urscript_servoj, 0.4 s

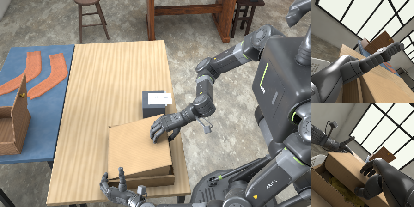R joints 35 26 -68 120 -11 -76 63, 437 -13 127, 40 9 -91, 89 21 41, 46, tips 15 17 125, 21 77 125, 4 78 125, -12 78 121, -28 80 109. L joints 40 19 -46 42 -29 31 147, 634 96 62, 17 -96 -20, -99 -17 0, 41, tips 123 -19 41, 22 -76 125, 7 -75 126, -13 -76 121, -29 -103 103. Torso joints 361. Base. Camera 509 689 1088, -4 -69 -73, -100 7 0
servoj([0.6074, 0.4590, -1.1840, 2.0948, -0.1951, -1.3267, 1.1040]) # right
rq_move(133) # right
set_thumb([0.015, 0.017, 0.125]) # right
set_index([0.021, 0.077, 0.125]) # right
set_middle([0.004, 0.078, 0.125]) # right
set_ring([-0.012, 0.078, 0.121]) # right
set_little([-0.028, 0.080, 0.109]) # right
servoj([0.7018, 0.3376, -0.7999, 0.7384, -0.5057, 0.5353, 2.5632]) # left
rq_move(145) # left
set_thumb([0.123, -0.019, 0.041]) # left
set_index([0.022, -0.076, 0.125]) # left
set_middle([0.007, -0.075, 0.126]) # left
set_ring([-0.013, -0.076, 0.121]) # left
set_little([-0.029, -0.103, 0.103]) # left
set_torso([0.361])
set_base([0.000, 0.000, 0.0000])

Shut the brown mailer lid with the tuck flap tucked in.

servoj([0.5816, 0.4636, -1.1972, 2.0805, -0.2584, -1.2897, 1.1285]) # right
rq_move(175) # right
set_thumb([0.018, 0.026, 0.124]) # right
servoj([0.6981, 0.3385, -0.8036, 0.7445, -0.5058, 0.5355, 2.5681]) # left
rq_move(138) # left
set_thumb([0.124, -0.019, 0.041]) # left
set_index([0.021, -0.078, 0.125]) # left
set_middle([0.002, -0.079, 0.124]) # left
set_ring([-0.011, -0.077, 0.122]) # left
set_little([-0.028, -0.105, 0.102]) # left
set_base([0.000, 0.000, -0.0001])
